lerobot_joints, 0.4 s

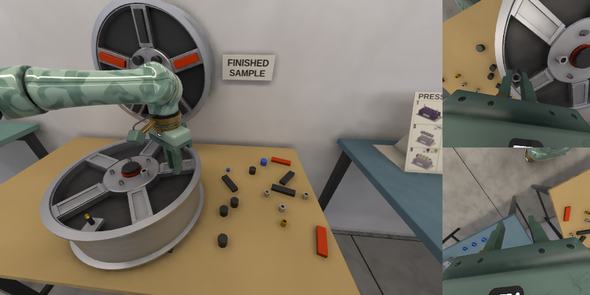R joints 115 84 -76 116 162 -147 94, 390 -421 282, 1 0 -100, 0 100 0, 50. L joints 133 56 -113 111 140 -106 66, 474 277 229, -1 -1 -100, 32 95 -1, 18. Torso joints 236. Base. Head 21 34. Camera 193 32 528, 77 30 -56, 37 -93 0
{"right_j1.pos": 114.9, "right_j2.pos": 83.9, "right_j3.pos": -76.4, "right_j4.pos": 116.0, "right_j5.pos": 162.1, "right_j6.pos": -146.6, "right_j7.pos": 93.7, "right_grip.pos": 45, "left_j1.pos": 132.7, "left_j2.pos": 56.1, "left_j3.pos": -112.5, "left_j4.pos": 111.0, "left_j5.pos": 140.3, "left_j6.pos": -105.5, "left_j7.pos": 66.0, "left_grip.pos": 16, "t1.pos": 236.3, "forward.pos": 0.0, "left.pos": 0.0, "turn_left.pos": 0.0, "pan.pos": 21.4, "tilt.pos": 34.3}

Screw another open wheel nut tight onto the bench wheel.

{"right_j1.pos": 114.9, "right_j2.pos": 83.8, "right_j3.pos": -76.4, "right_j4.pos": 116.0, "right_j5.pos": 162.1, "right_j6.pos": -146.6, "right_j7.pos": 93.8, "right_grip.pos": 45, "left_j1.pos": 134.4, "left_j2.pos": 60.7, "left_j3.pos": -115.9, "left_j4.pos": 104.1, "left_j5.pos": 140.2, "left_j6.pos": -108.0, "left_j7.pos": 72.9, "left_grip.pos": 0, "t1.pos": 236.3, "forward.pos": 0.0, "left.pos": 0.1, "turn_left.pos": 0.0, "pan.pos": 21.5, "tilt.pos": 34.4}
